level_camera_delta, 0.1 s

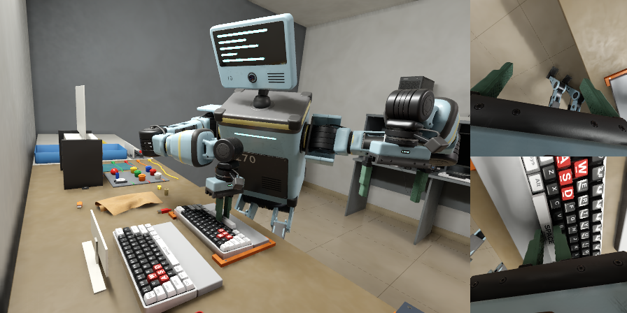R -9 326 687, 0 100 1, -79 0 -61, 17. L 385 166 542, 0 100 -1, -100 0 8, 110. Base. Camera 375, 2 20 98, 100 -9 0

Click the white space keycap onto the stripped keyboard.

R500505500500500500496 L500500500 B500500500
